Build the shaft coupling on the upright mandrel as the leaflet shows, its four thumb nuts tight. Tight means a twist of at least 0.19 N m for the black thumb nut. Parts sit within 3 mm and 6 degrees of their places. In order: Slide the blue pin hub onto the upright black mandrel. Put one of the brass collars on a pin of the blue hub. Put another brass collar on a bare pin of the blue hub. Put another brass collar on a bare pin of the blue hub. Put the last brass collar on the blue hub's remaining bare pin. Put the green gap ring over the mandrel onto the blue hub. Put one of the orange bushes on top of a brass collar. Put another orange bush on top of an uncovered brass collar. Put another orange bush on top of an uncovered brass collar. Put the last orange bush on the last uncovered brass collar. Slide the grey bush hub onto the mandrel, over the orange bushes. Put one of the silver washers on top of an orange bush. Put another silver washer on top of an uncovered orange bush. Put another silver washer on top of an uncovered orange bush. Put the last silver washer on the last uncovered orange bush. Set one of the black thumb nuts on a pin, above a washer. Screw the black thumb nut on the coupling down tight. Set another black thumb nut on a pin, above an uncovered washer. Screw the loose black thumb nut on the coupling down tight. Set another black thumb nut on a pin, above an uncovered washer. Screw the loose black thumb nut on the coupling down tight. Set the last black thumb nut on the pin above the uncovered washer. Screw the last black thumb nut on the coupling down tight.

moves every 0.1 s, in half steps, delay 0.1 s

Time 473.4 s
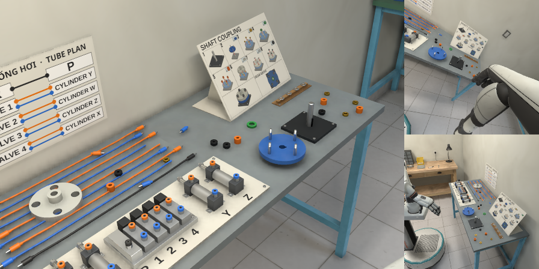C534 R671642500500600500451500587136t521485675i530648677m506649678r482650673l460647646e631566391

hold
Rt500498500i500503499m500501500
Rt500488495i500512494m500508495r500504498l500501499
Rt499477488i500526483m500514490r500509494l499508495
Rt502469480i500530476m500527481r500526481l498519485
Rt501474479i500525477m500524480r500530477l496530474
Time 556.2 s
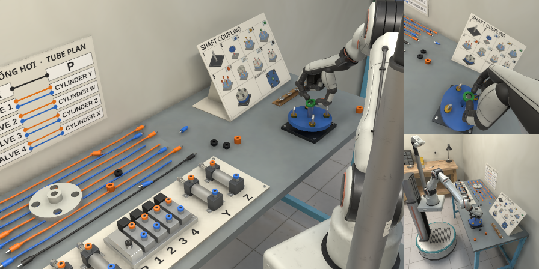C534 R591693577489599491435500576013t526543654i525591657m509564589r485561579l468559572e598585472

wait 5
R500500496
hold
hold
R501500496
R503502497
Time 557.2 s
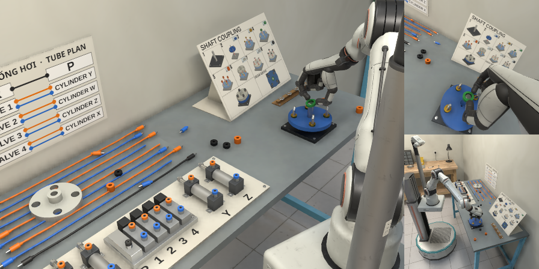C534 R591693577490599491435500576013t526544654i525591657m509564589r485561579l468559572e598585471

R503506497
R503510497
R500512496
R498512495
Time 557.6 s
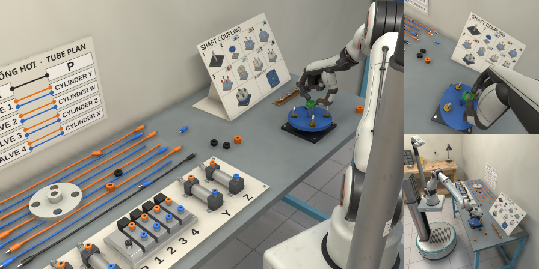C534 R592694578490599491435500576011t525545654i524591657m509564589r485561579l468559572e598586472

R496512494
R498512495
R498512495
R496512494t501508497i502489495
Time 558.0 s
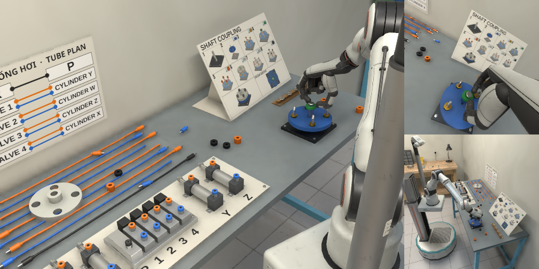C534 R592697578490599491435500576011t525545654i524591657m509564589r485561579l468559572e598586473

R496510494
R496510494
R498512495
R498512495
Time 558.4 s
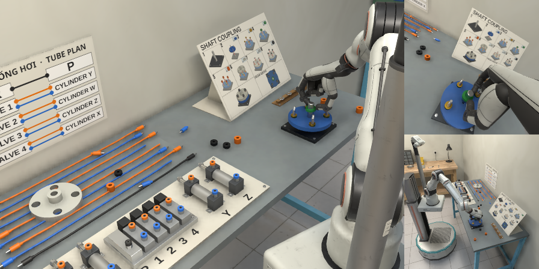C534 R592699578490599491435500576011t525545654i524591657m509564589r485561579l468559572e599587474

R498510495
R496510494
R496512494
R496512494
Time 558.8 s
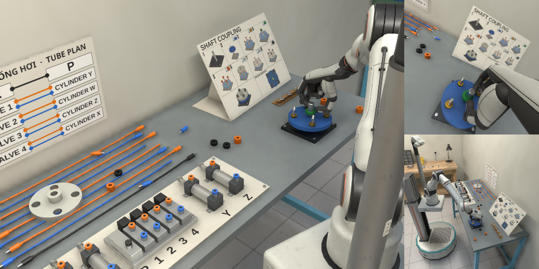C534 R592702578490599491435500576011t525545654i524591657m509564589r485561579l468559572e599588475

R498512495
R498512495
R498516495
R499498497500500500500
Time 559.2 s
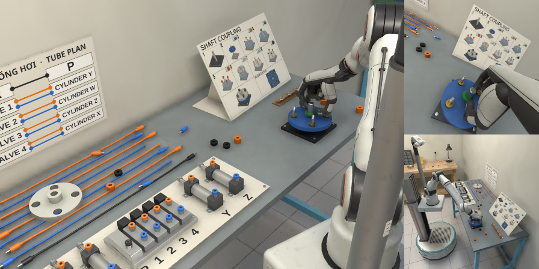C534 R592703578489599492435499576011t525545654i524591657m509563588r485561579l468559572e599588475

R497496497
hold
hold
hold
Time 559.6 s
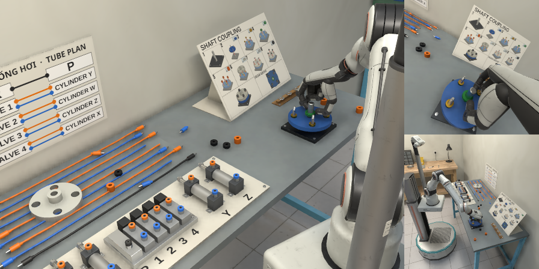C534 R592703578489599492435499576011t525545654i524591657m509564589r485561579l468559572e599588475

hold
R498498495497500501500t501506498i502492496
R496496494t500502499i500497499
Rt500499500i500501500
Rt501498500
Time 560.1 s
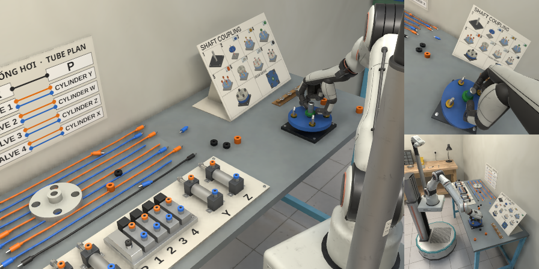C534 R592703578489599492435499576011t524545654i524591657m509564589r485561579l468559572e599588475

R497496497t501497500i500502500
R501492498t500497500i500503500
R501478498t499495500i499503500m500499505r500499502l500499502
R500462500m500498510r501497509l500499505
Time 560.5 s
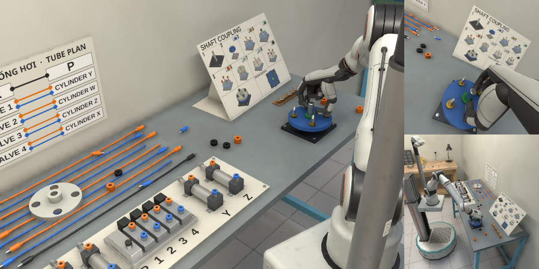C534 R591701577489599491435499576016t525541654i524594657m509564590r485561580l468559573e599587474

R502438505m500497511r500498506l501498505
R509428516501502498500m500499510r501496506l502498508
R524464543501508496500i500500499m500500506r500497505
R538514570502512494500m500501504l501499505
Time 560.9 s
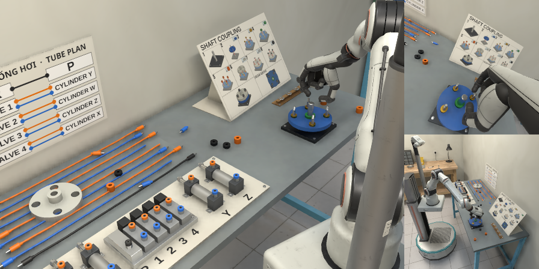C534 R593689581490599492437500577019t524538654i524595657m509561602r486557587l469556580e598585472

R545544581503516493500r500500503
R544546582505518493500r500501502l500500502
R543544580507518492500m500500501r500501502l500500502
R543544580508518490500r500501502
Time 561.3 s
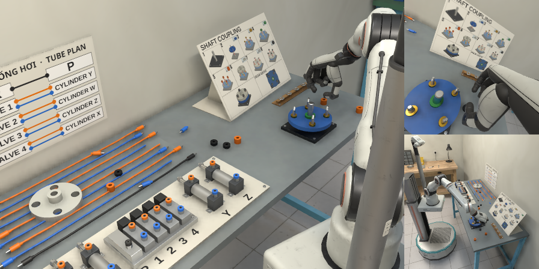C534 R604699601494600494448502585019t524538654i524595656m509562605r486556592l469556584e602600485

R541542575507516492500
R537540572507514492500
R531532554507508494500
R520520537506504496500
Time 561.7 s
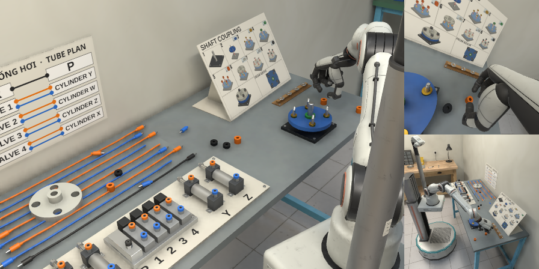C534 R613708616499600497456502590019t524538654i524595656m509561605r486557593l469556585e605615495

R510510519
hold
hold
hold
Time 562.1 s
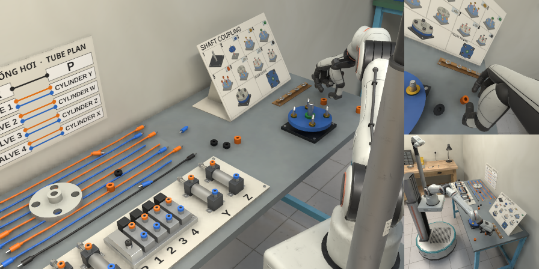C534 R614709618499600498457501590019t524538654i524595656m509561605r486557593l469556585e605618496

hold
R491508495
R486520491
R488530491503502499500
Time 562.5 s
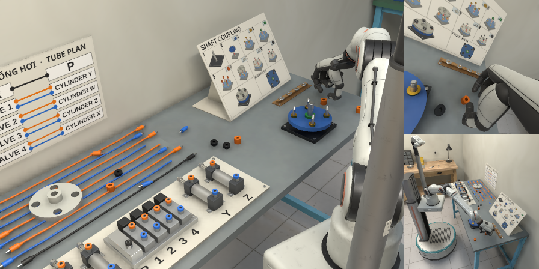C534 R613712618500600499457501590019t524538654i524595656m509561605r486557593l469556585e605617496

R495530496
R499522497
R501514498
R501506496
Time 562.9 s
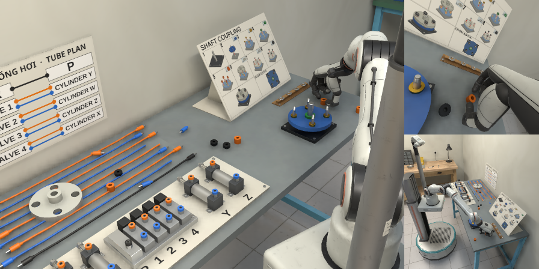C534 R612717618500600500457500590019t524538654i524595656m509561605r486557593l469556585e604617496

hold
R499496497
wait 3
Rt500505500i500495500
Rt500511500i501489500
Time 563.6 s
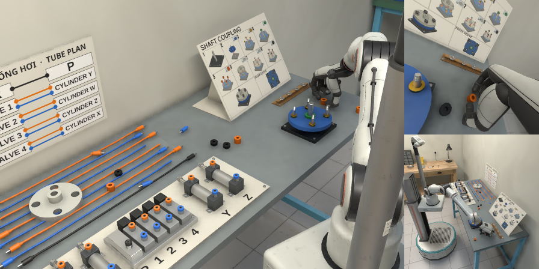C534 R612718618500600500457500590019t524538654i524595656m509561605r486557593l469556585e604618496

Rt500511500i501488500
Rt500508500i501490500
Rt500495500i500499499l501500499
Rt501498498i501497497m500500497r500501498l501500497
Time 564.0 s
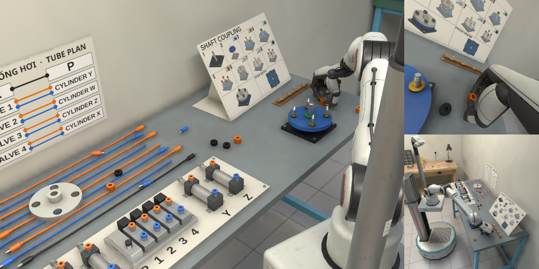C534 R612717618500600500457500590007t524546655i525587658m509561605r486557593l469556585e604618496

Rt501502497i501495496m500499495r500500496l501500496
Rt501505497r500500496
Rt501508498i501493499m500500495r500500496l501501496
Rm500500495r500500496
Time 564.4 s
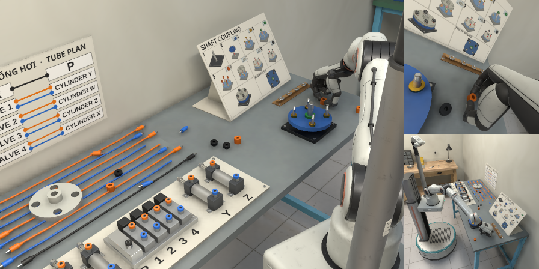C534 R612718618500600500457500590008t524544653i525585655m509561601r486557590l470556581e604618496

Ri501493498r500500496l501501497
Rm500500496r500501496l500501497
Rm500500496r499501496l500501497
R499492497m500500496r499501496l500501497
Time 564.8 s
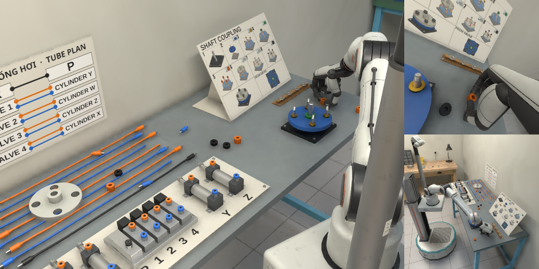C534 R612717618500600500457500590007t524545654i525585657m509561595r486558585l470558577e604618496

R499484497m500501496r499501496l500501497
R500468496
R498454489500502500500m500502498r500502498l500501498
R494442470500506500500
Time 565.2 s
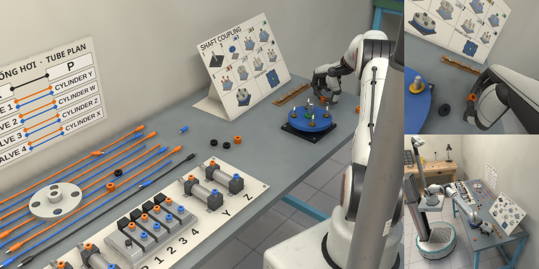C534 R612713617500600500458500591007t524545654i525585657m509562590r486558581l469559573e604614495

R489438445500508500500
R484440422500508500500m500501499r499502499
R482450410500510500500
R481458408498510499500
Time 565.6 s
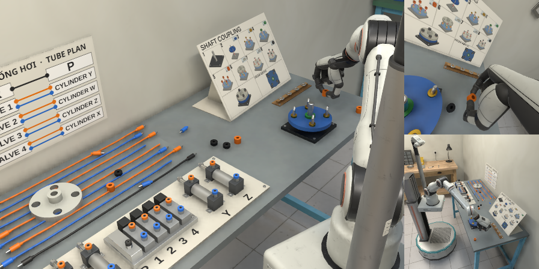C534 R610702607500600501462499593008t524545654i525585657m509563589r486560580l469560572e601599485

R478458404497510501500
R480460405497510501500
R482464410496508499500
R487482427496506499500
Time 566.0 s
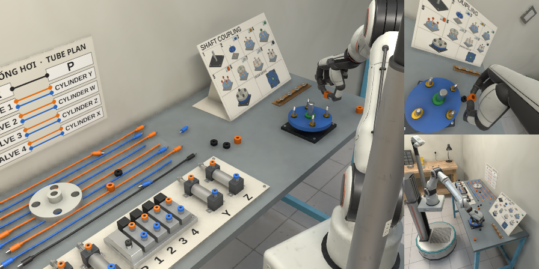C534 R605692585500600502471498596008t524545654i525585657m509564589r485561579l469560572e595579463

R490506452
R496518477
R498510493
hold
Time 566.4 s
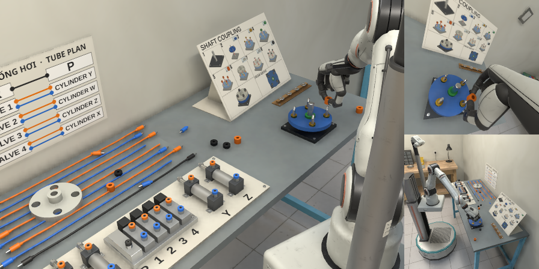C534 R603693576500600501473499596008t524545654i525585657m509564589r485561579l469560572e594576459

hold
hold
hold
R501500498
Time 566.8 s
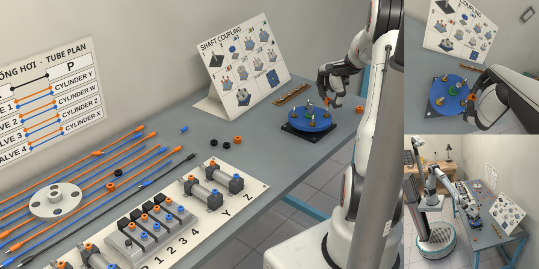C534 R603693576500600500473500596008t524545654i525585657m509564589r485561579l469560572e594576459

R501504496
R501508496
R501510498
R501510498
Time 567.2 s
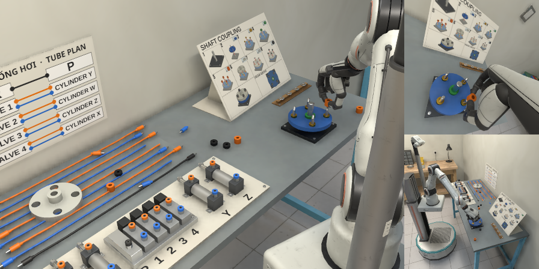C534 R604695576500600500473500596008t524545654i525585657m509564589r485561579l469560572e594577460

R499510497
R499510497
R499510497
R499510497
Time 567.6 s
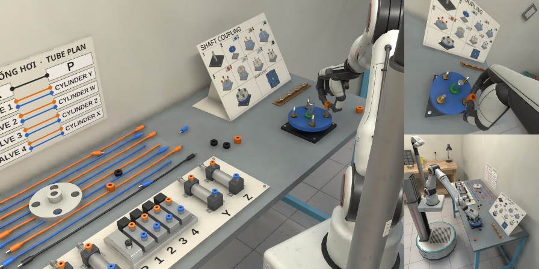C534 R604697576500600500473500596008t524545654i525585657m509564589r485561579l469560572e594577461

R499510497
R501508498
R501510498
R501510498
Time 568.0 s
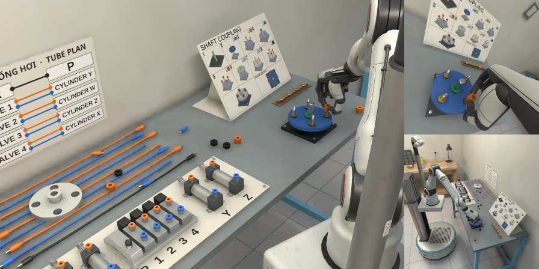C534 R604699576500600500473500596008t524545654i525585657m509564589r485561579l469560572e594578462

R499510497
R500510496
R499510497
R501508498
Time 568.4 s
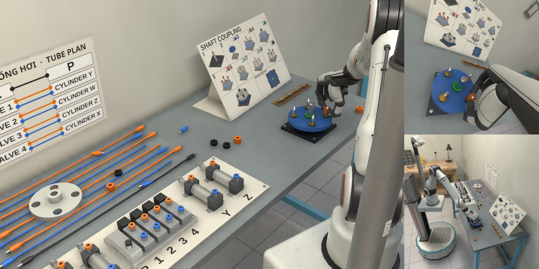C534 R604702575500600500473500596008t524545654i525585657m509564589r485561579l469560572e595579463

R501508498
R501506498
R501504498
hold
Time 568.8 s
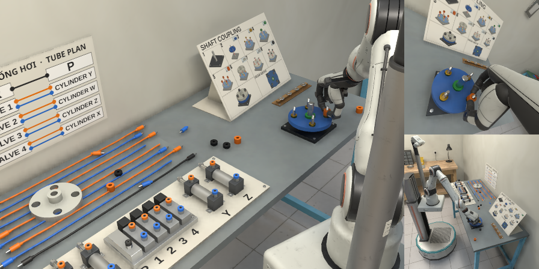C534 R604704576500600500473500596008t524545654i525585656m509564589r485561579l469560572e595579464

hold
Rt501504499i501496498
R499500497t500501500i500499500
Rt500499500i500501500
Rt500498500i500501500
R501498498t500498500i500502500
R501494498t500497500i500502500
R501482498t500493500i499509500m500499505r500498503l501498503
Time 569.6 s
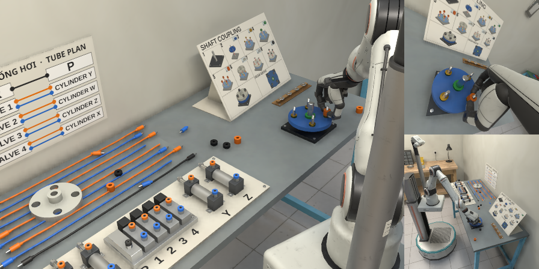C534 R604704575500600500473500596011t524543654i525587656m509564589r485561579l469560572e595579464

R502468501t500495501m500499508r500499505l500498504
R516458508t500498501i499506500m500499508r501496507l501497508
R534460519m500500509r500498508l500499505
R554486533m500500508r500500506l500500504
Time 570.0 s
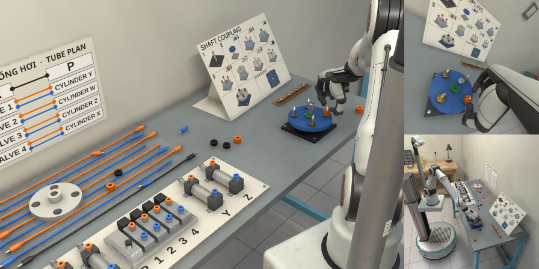C534 R606697577500600501473500596020t524538655i524595656m509563597r486558586l469557578e596578462

R569516543m500499507r500500506l501500502
R578530548r500500503l501500502
R576528547500502500500r500500503l501500502
R576528547r500500502l500500502
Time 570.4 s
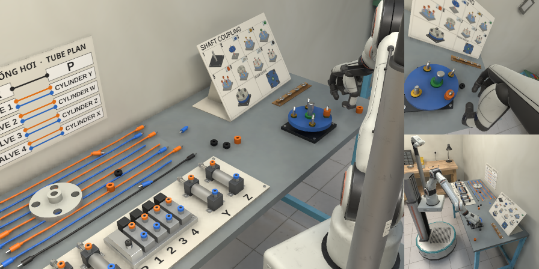C534 R621700587500600499473501596019t524538655i524595656m509561605r486557592l469557582e604588473

R576528547
R569526543l500499501
R563524538l501499501
R549518529
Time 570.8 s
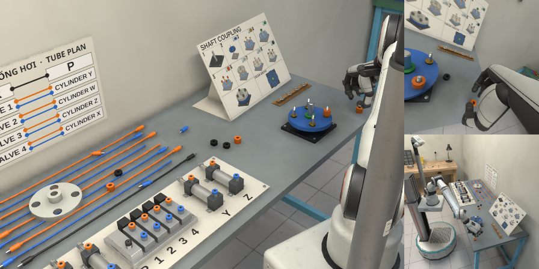C534 R638707597500600499474501596019t524538655i524595656m509561605r486557594l469556584e613601482

R533510521
R515502510
hold
hold
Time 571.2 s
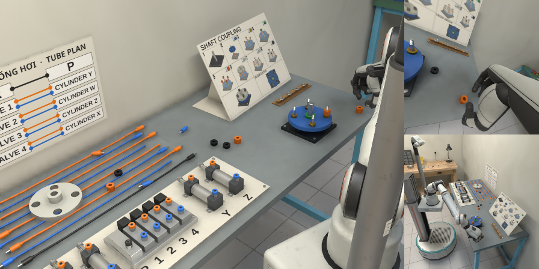C534 R644709601500600499474501596019t524538655i524595656m509561605r486557594l470556584e615605485

hold
hold
R488508493
R480520490
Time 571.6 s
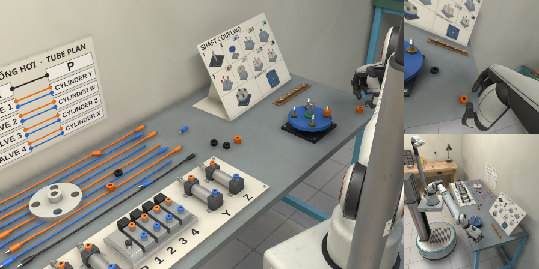C534 R644709601500600500474500597019t524538655i524595656m509561605r486557594l470556584e615605485

R482530491
R491530497502500501500
R497524497
R501516498
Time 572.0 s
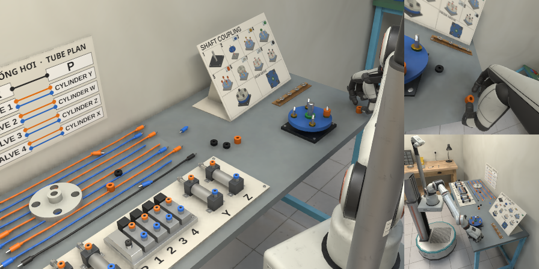C534 R641716600500600500474500596019t524538655i524595656m509561605r486557594l470556584e615606486

hold
hold
R499496497
hold
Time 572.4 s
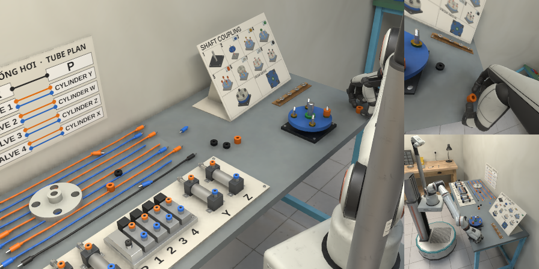C534 R641718600500600500474500596019t524538655i524595656m509561605r486557594l470556584e615606486

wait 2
Rt500505500i501494500
Rt500511500i501489500
Rt500511500i501488500
Rt500508500i500495500
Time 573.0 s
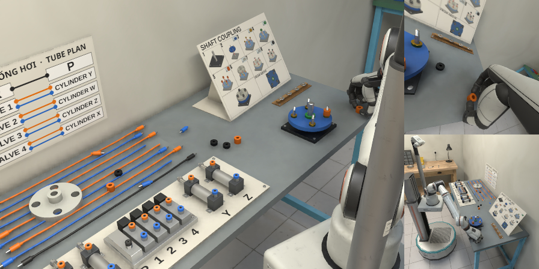C534 R641718600500600500474500596008t524545655i525588657m509561605r486557594l470556584e615606486

Rt500495499i500499499
Rt500498497i501496497m500500498r500500497l500500498
Rt500501497i501493496m500500495r500500496l501500496
Rt501505497r500500496l501501496
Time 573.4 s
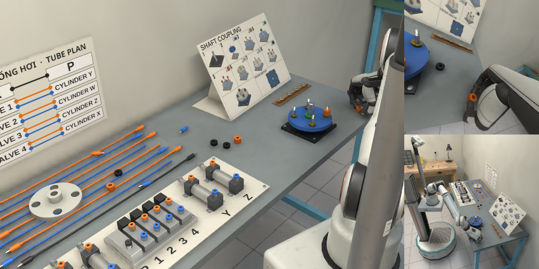C534 R641718600500600500474500596009t524543654i525586656m509561604r486557593l470556583e615606486

Rt501508498i501493498m500500495r500500496l501501496
Rm500500495r500500496l501501497
Rr500500496l500501497
Rm500500496r500501496l500501497
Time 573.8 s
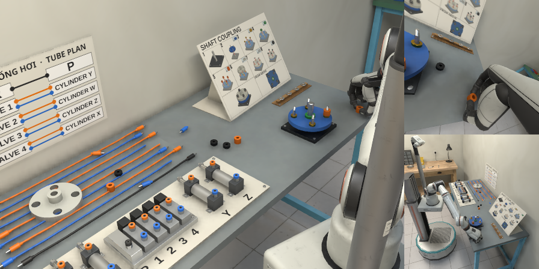C534 R641718600500600500474500596007t525545654i525584656m509561597r486557588l470557578e615606486

Ri501493497m500500496r500501496l500501497
R499492497m500500496r500501496l500501497
R499484497m500501496r499501496l500501497
R495470496500496500500
